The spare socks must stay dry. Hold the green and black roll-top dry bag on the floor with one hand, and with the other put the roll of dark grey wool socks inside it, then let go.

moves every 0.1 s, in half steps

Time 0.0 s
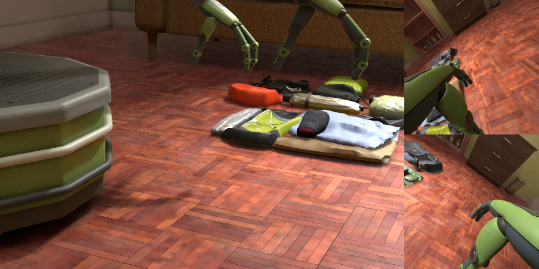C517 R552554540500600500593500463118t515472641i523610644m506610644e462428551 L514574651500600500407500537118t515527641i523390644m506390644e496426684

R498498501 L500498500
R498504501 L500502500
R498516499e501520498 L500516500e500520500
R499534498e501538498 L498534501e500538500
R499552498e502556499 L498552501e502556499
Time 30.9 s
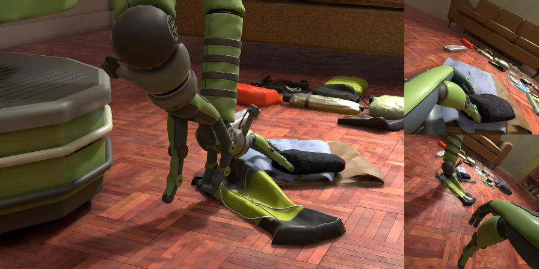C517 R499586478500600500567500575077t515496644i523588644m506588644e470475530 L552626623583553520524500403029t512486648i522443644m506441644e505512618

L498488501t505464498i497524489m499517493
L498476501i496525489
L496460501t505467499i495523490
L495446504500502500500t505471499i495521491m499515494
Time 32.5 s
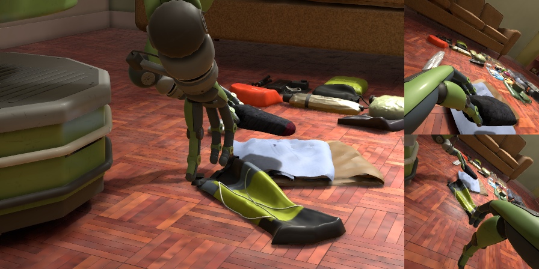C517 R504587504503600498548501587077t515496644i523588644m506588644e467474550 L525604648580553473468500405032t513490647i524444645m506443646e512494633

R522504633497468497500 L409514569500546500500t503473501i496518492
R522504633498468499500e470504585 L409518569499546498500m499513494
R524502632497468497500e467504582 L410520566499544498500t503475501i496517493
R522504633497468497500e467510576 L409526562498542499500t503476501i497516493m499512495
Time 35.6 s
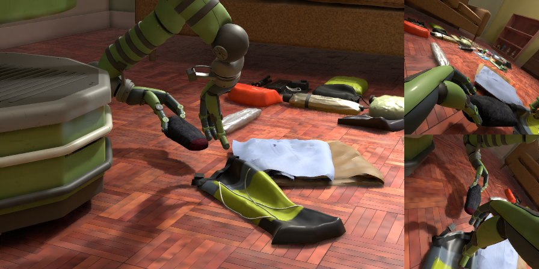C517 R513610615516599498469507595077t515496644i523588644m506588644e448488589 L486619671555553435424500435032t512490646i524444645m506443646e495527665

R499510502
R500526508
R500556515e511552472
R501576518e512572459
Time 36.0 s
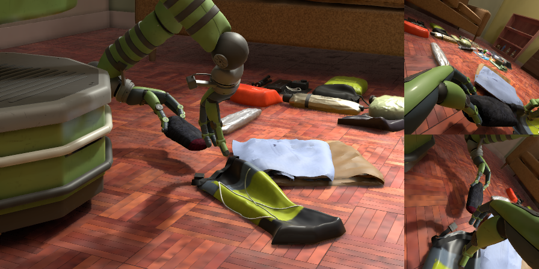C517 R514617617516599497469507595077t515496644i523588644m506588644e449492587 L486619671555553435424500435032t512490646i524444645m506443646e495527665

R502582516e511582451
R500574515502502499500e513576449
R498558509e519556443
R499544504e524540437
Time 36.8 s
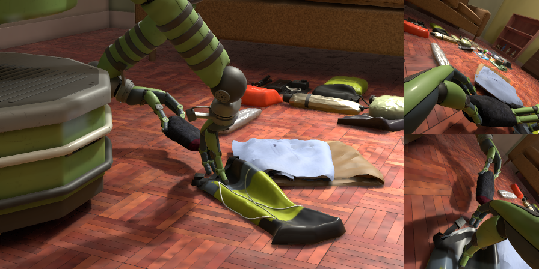C517 R514633619516599498470507595077t515496644i523588644m506588644e454510570 L486619671555553435424500435032t512490646i524444645m506443646e495527665

hold
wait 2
Rt500503501i500497500m500497500
Rt500505501i500495500m500495500
Ri500495500m500495500
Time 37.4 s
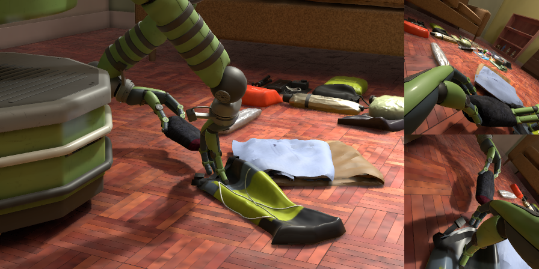C517 R514633619516599498470507595072t515498645i523585644m506585644e455510569 L486619671555553435424500435032t512490646i524444645m506443646e495527665

Rt500504501i500495500m500495500
Rt500504500i500495500m500495499
R500498500499500498500t500504500i500495500m500495499
Rt500504500i500495500m500495500
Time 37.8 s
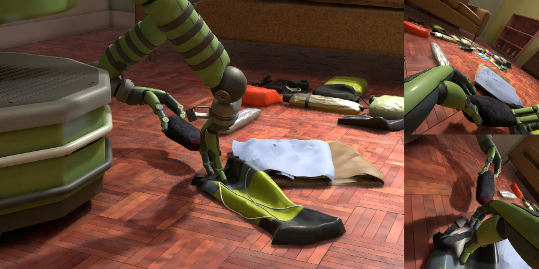C517 R514633619516599498470507595060t515504645i523579644m506579643e455510569 L486619671555553435424500435032t512490646i524444645m506443646e495527665

Rt500505500i500495500m500496500
Rt500505500i500495500m500496500
Rt500505500i500495500m500495500
Rt499505500i500495500
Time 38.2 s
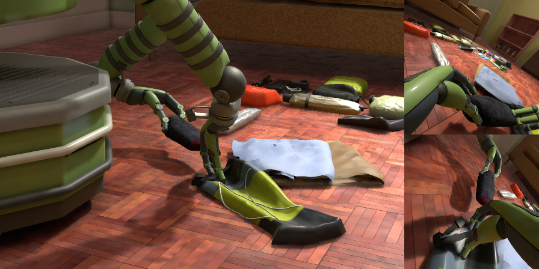C517 R514633619517599498470507595046t516512646i523572644m506573643e455509569 L486619671555553435424500435032t512490646i524444645m506443646e495527665

Rt499505500i500495500m500495500
Rt500505500i500495500m500495500
Rt500505500i500495500m500495500
Rt500505500i500495500m500495500
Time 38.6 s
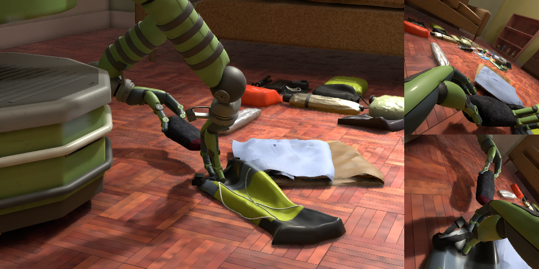C517 R514633619517599498470507595033t515519647i523566644m506567644e455509569 L486619671555553435424500435032t512490646i524444645m506443646e495527665

Rt500505500i500495500m500495500
Rt500505500i500495500m500495500
Rt500505500i500495500m500495500
Rt500505500i500495500m500495500
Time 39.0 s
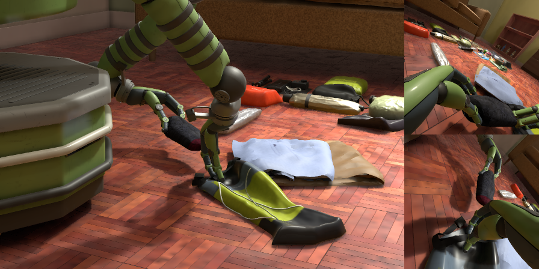C517 R514633619517599498470507595021t515525647i523559644m506562644e455509569 L486619671555553435424500435032t512490646i524444645m506443646e495527665

Rt500505500i500495500m500495500
Rt500504500i500495500m500495500
Rt500504500i500495500m500495500
Rt500504499i500495500m500494500
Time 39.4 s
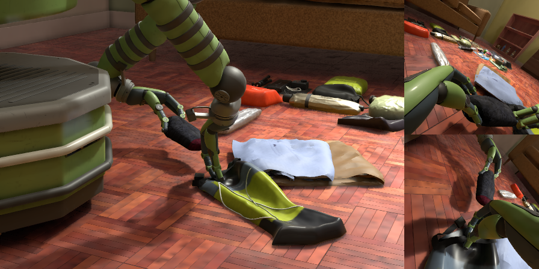C517 R514633619517599498470507595011t515529647i523554644m506557644e455509569 L486619671555553435424500435032t512490646i524444645m506443646e495527665

Ri500495500m500494499
Rt500504499i500495500m500494499
Rt500505500i500495500m500494500
Rt500505500i500495500m500494500
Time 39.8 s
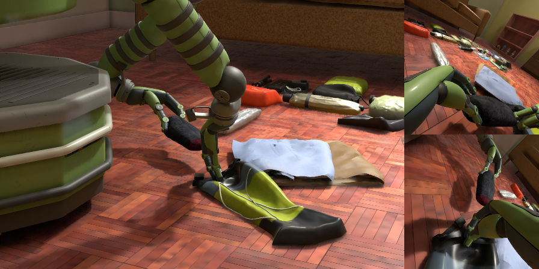C517 R514633619517599498470507595001t515533646i523548644m506551645e455509569 L486619671555553435424500435032t512490646i524444645m506443646e495527665

Rt500505499i500494499m500493499
Rt499500500i500494499m500492498
Ri499496499m500495498
Rt501515499i496490495m499494496
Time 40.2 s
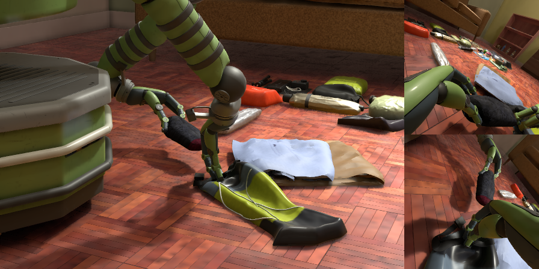C517 R514633619517599498470507595000t515532646i524544645m506546645e455509569 L486619671555553435424500435032t512490646i524444645m506443646e495527665

Rt502531495i494484491m499490494
Rt504543491i493478487m499487492
Ri495477486
hold
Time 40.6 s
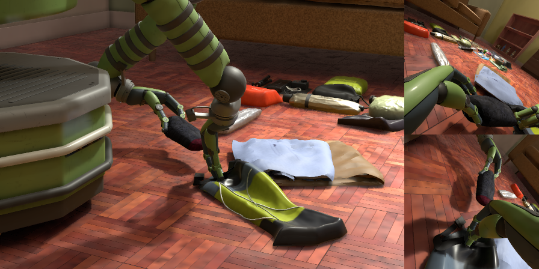C517 R514633619517599498470507595000t513535646i522541643m506546644e455509569 L486619671555553435424500435032t512490646i524444645m506443646e495527665

Rt505541490i494480487
Ri494484490
hold
hold
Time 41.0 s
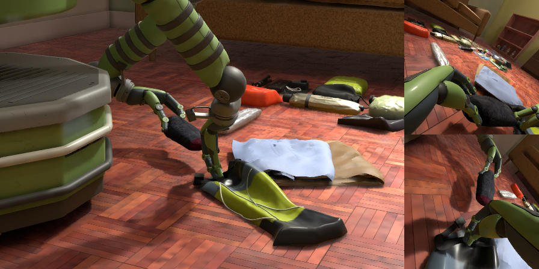C517 R514633619517599498470507595000t512537646i523538642m505548644e455509569 L486619671555553435424500435032t512490646i524444645m506443646e495527665

R498494501
R498488501
R500480500
R501470498
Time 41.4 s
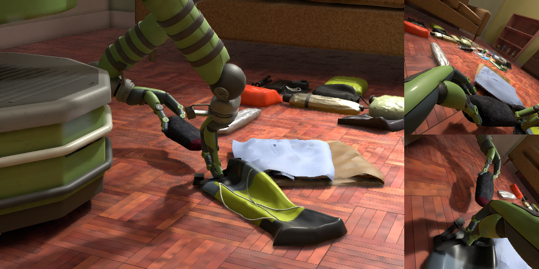C517 R514631619517599498470507595000t512537646i523538642m505548644e455507570 L486619671555553435424500435032t512490646i524444645m506443646e495527665

R501460498
R499454498
R499452498m500483492
R499450498
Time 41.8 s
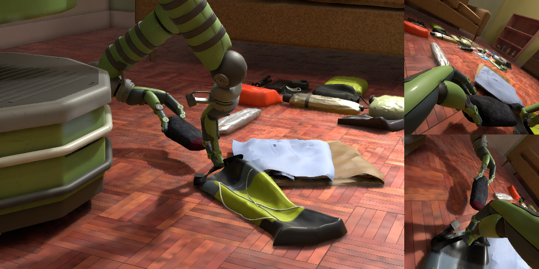C517 R514624619517599498470507595000t513538646i522538642m506549645e458498571 L486619671555553435424500435032t512490646i524444645m506443646e495527665

R499450498
R499450498i494484490
R499456498
R499460498
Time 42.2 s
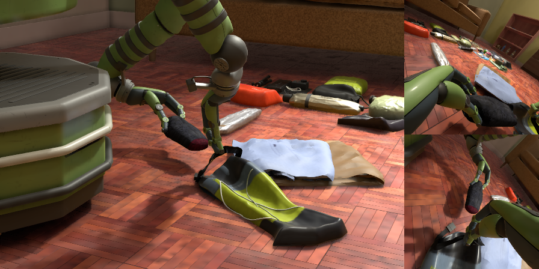C517 R514615618517599498470507595000t514538646i522538642m508549645e459488571 L486619671555553435424500435032t512490646i524444645m506443646e495527665

R500470500i494483489
R500478500
hold
hold
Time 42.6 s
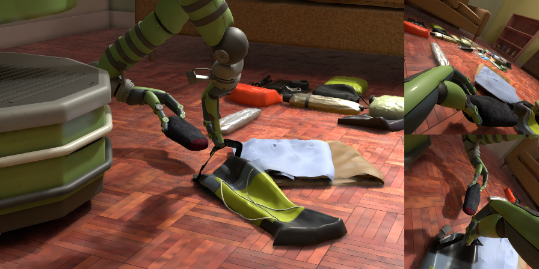C517 R514612618517599498470507595000t514538646i522538642m508549645e459484572 L486619671555553435424500435032t512490646i524444645m506443646e495527665

hold
hold
R501504498500498500500
R503514495500496500500
R506530492498490501500
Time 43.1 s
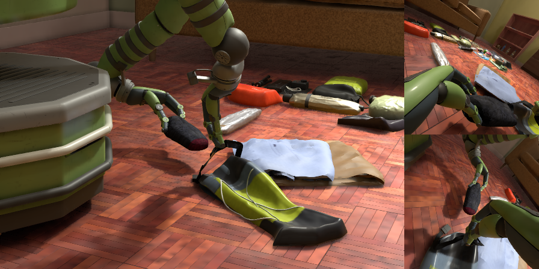C517 R514613618517599498469507595000t514538646i522538642m508549645e459485572 L486619671555553435424500435032t512490646i524444645m506443646e495527665

R508542490496486501500
R511550489496484499500
R509550489498484499500
R508540490498488499500
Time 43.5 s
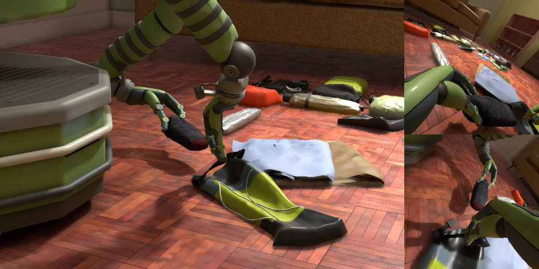C517 R516621616516599497461509591000t514538646i522538642m508549645e458498571 L486619671555553435424500435032t512490646i524444645m506443646e495527665

R504528493498492499500
R503514497
R502506499499498498500
hold
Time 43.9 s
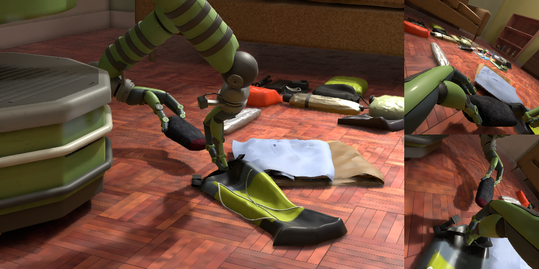C517 R517625615517599497457510590000t514538646i522538642m508549645e456505570 L486619671555553435424500435032t512490646i524444645m506443646e495527665

hold
hold
Rt500507499i499502499m498501499
Rt495477500i500510501
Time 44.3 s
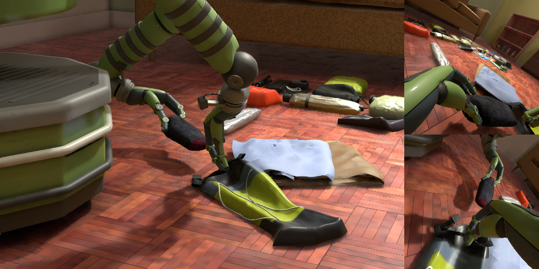C517 R517625615517598497457510590000t513538646i522539642m508549645e456505570 L486619671555553435424500435032t512490646i524444645m506443646e495527665

Rt496479501i501510502
Rt500495503i501508502
Rt499495503
hold
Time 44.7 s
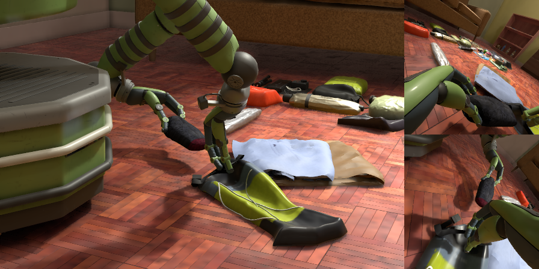C517 R517625615517598497457510590011t510523649i523550644m506550644e456505570 L486619671555553435424500435032t512490646i524444645m506443646e495527665

Rt499494501
Rt499492500
Rt499492500
Rt499491500
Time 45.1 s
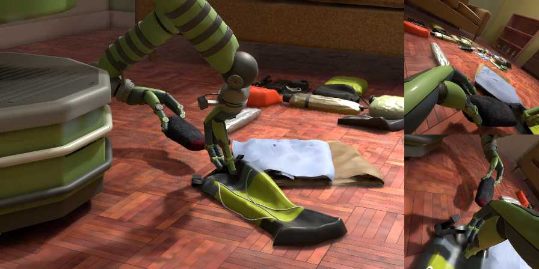C517 R517625615517598497457510590021t508513650i523550644m506550644e456505570 L486619671555553435424500435032t512490646i524444645m506443646e495527665

Rt498490499
Rt498485498
Rt497483497
R498498499t498486497
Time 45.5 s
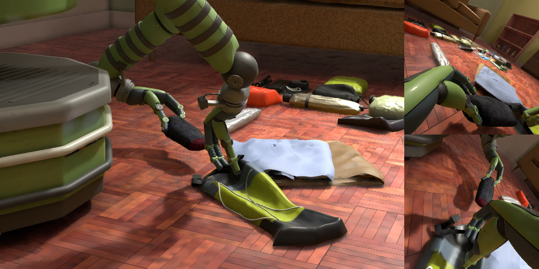C517 R517625615517598497457510590039t505496647i523550644m506550644e456505570 L486619671555553435424500435032t512490646i524444645m506443646e495527665

R492498500498498501500t498486496
R482498501498494501500t498487496
R465502501496490499500t499490497
R451504503494486500500t499492497e499466519
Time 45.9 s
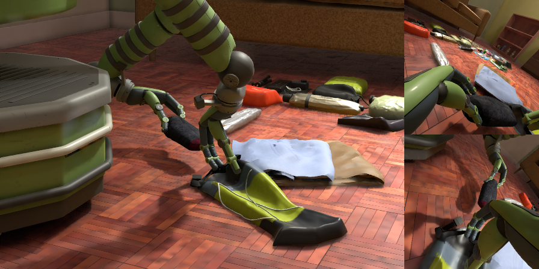C517 R514626615517598496455512588052t504482643i523550644m506550644e456502571 L486619671555553435424500435032t512490646i524444645m506443646e495527665

R443508505494486500500e494466524
R448508506494486500500e492474523
R458508505496490499500
R474506503t500499500
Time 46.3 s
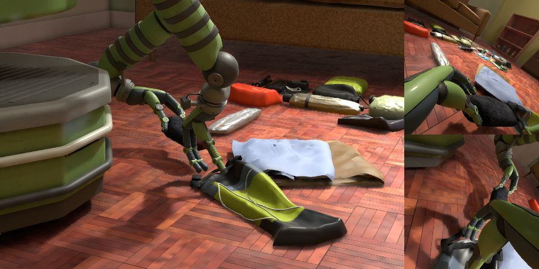C517 R505627616518598494448515584057t503477641i523550644m506550644e455497575 L486619671555553435424500435032t512490646i524444645m506443646e495527665

hold
R494500502
Rt500501500
Rt500501500
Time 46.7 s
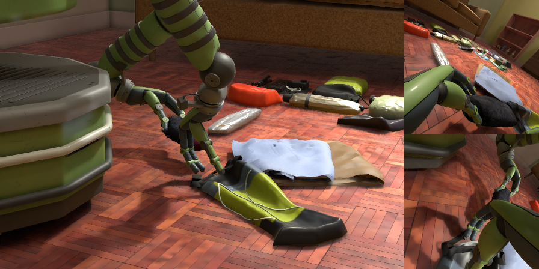C517 R504628617518598494447515584058t503477641i523550644m506550644e455497576 L486619671555553435424500435032t512490646i524444645m506443646e495527665

hold
hold
R502498506501502496500t500499500 L494498508
R504498515499506490500 L487498520e490500525
R508496529499514480500 L473500539500496500500e478500550
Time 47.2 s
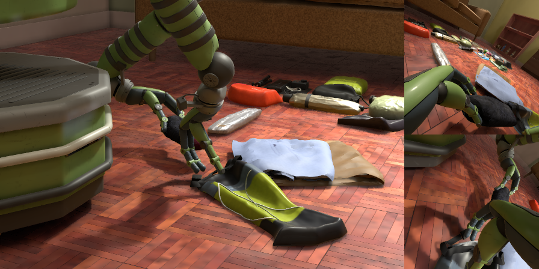C517 R504628617519598494448516584057t503478641i523550644m506550644e455496577 L485619672555553435424499435032t512490646i524444645m506443646e494527667

R511494540498520471500t500501500 L465500555502494499500e468498571
R512494551499524467500t500501500 L456500566502492499500e459494590
R513494555499526465500 L457498568502492499500e452488598
R517496553499526465500 L464498556500494500500e457486585
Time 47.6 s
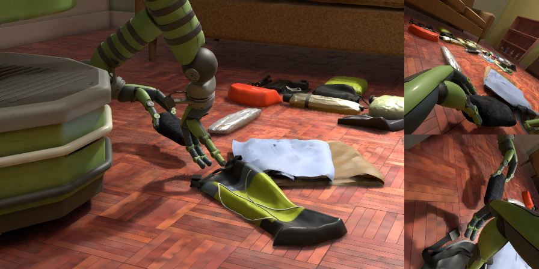C517 R507627625536592488464525590057t503478641i523550644m506550644e453491581 L479619683558553438427500432032t512490646i524444645m506443646e488526681

R520500549497524466500t500499500 L474496540500496500500e467488559
R528506540498522471500 L485498521e482492532
R536514534498518478500
R536518525500514484500t500501500 L499498502
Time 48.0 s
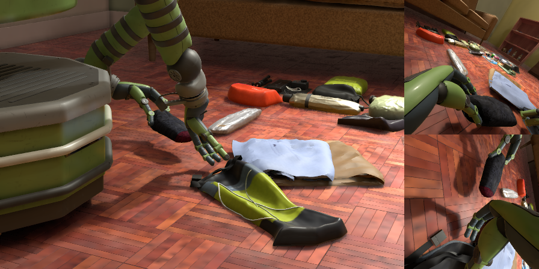C517 R513628632550585480482532593058t503477641i523550644m506550644e451495583 L475619688559553439428500430032t512490646i524444645m506443646e484525689

R531522521499508488500t500501500
R520518511
R508514508
Rt500499500
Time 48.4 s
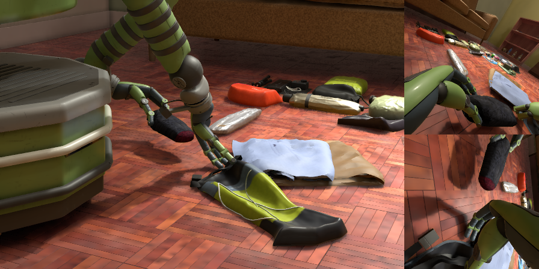C517 R517631635553582478487534593057t503478641i523550644m506550644e445503589 L475619688559553439428500430032t512490646i524444645m506443646e484525689

R501502502
hold
Rt500501500
Rt500501500
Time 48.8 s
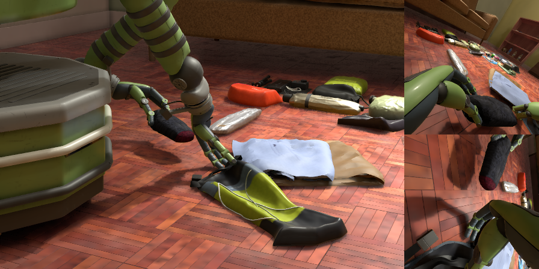C517 R517632635553582478487534593058t503477641i523550644m506550644e444504589 L475619688559553439428500431032t512490646i524444645m506443646e484525689

R499498498
R501496496502500499500
R502494491t500499500
R505492486
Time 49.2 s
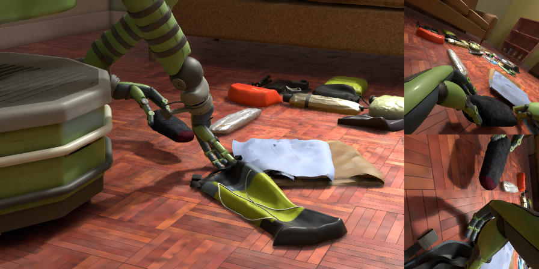C517 R517632635553582478487533593057t503478641i523550644m506550644e446503587 L475619688559553439428500431032t512490646i524444645m506443646e484525689

R507490481
R508494477t500501500
R508494477t500501500
R508496475
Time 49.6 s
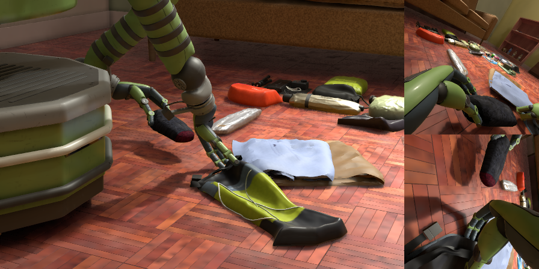C517 R519631632553582479487533594057t503477641i523550644m506550644e449501583 L475619688559553439428500431032t512490646i524444645m506443646e484525689

R508496475t500499500
R506496476
R506494476t500499500
R500490477t500501500
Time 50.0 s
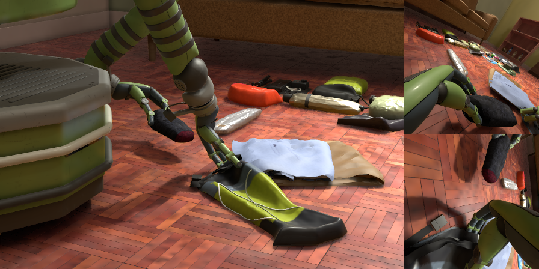C517 R520630627553582478487533594058t503477641i523550644m506550644e453499578 L475619688559553439428500431032t512490646i524444645m506443646e484525689

R499486480t500501500
R496486485
R497486488
R496490493t500499500
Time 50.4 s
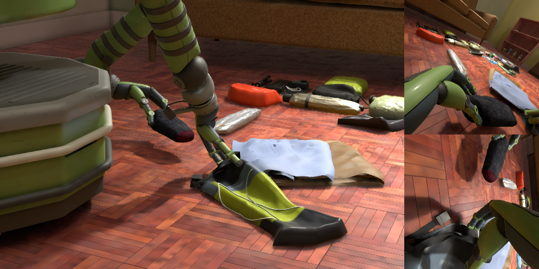C517 R520629624553582479487533594057t503478641i523550644m506550644e458497570 L475619688559553439428500431032t512490646i524444645m506443646e484525689

R497494497
hold
Rt500501500
Rt500501500
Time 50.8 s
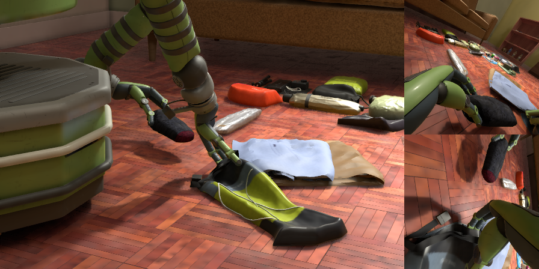C517 R520628624553582479487533594058t503477641i523550644m506550644e459497569 L475619688559553439428500431032t512490646i524444645m506443646e484525689

Rt500504501
Rt501508501
Rt501509501
Rt502514503
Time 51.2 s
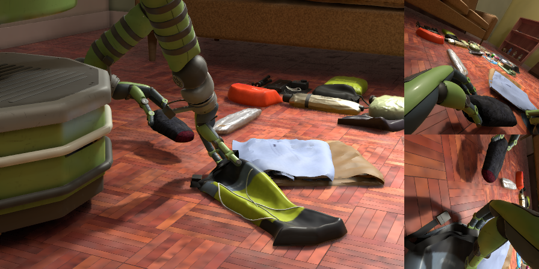C517 R520628624553582478487533594051t504484642i523550644m506550644e459497569 L475619688559553439428500431032t512490646i524444645m506443646e484525689

Rt504526506
Rt504528506
Rt504526504
Rt504523501
